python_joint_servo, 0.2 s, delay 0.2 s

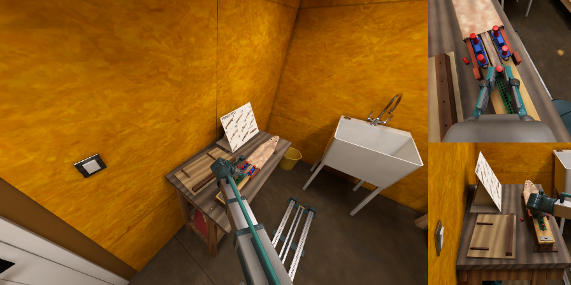R joints -56 87 90 90 -47 -78 82, 568 470 93, 69 -25 -68, -34 -94 0, 18. Torso joints 646. Base. Camera 20 226 788, 60 51 -62, 65 -76 0
arm.servo_j([-0.970, 1.527, 0.090, 0.090, -0.812, -1.357, 1.424])
arm.gripper.move(0.018)
torso.move(0.646)
base.move(0.000, 0.000, 0.000)

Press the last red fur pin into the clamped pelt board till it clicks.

arm.servo_j([-0.968, 1.557, 0.091, 0.091, -0.801, -1.381, 1.408])
